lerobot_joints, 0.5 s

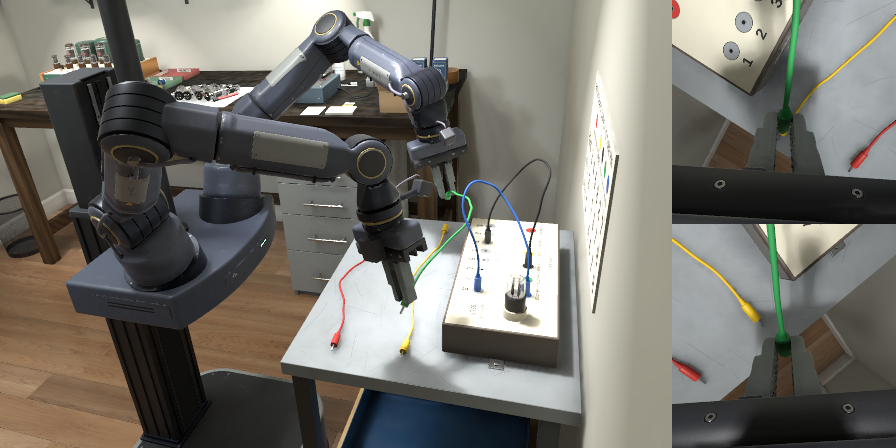R joints 20 39 36 85 123 -62 -25, 583 -236 968, 25 -8 -96, 82 -51 26, 11. L joints 12 47 41 79 122 -70 -23, 587 143 972, 20 3 -98, -88 -43 -20, 11. Torso joints 505. Base. Camera 763 -962 1492, -32 82 -47, 94 32 -9
{"right_j1.pos": 19.9, "right_j2.pos": 39.3, "right_j3.pos": 36.3, "right_j4.pos": 84.6, "right_j5.pos": 123.3, "right_j6.pos": -62.3, "right_j7.pos": -25.2, "right_grip.pos": 10, "left_j1.pos": 11.6, "left_j2.pos": 46.7, "left_j3.pos": 41.2, "left_j4.pos": 79.0, "left_j5.pos": 122.0, "left_j6.pos": -69.9, "left_j7.pos": -23.1, "left_grip.pos": 10, "t1.pos": 505.4, "forward.pos": 0.0, "left.pos": 0.0, "turn_left.pos": 0.0}

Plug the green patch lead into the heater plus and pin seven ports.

{"right_j1.pos": 22.2, "right_j2.pos": 35.7, "right_j3.pos": 38.1, "right_j4.pos": 92.9, "right_j5.pos": 124.9, "right_j6.pos": -44.2, "right_j7.pos": -7.8, "right_grip.pos": 0, "left_j1.pos": 7.4, "left_j2.pos": 56.6, "left_j3.pos": 43.4, "left_j4.pos": 62.7, "left_j5.pos": 122.9, "left_j6.pos": -60.1, "left_j7.pos": -18.0, "left_grip.pos": 0, "t1.pos": 505.4, "forward.pos": 0.0, "left.pos": 0.0, "turn_left.pos": 0.0}
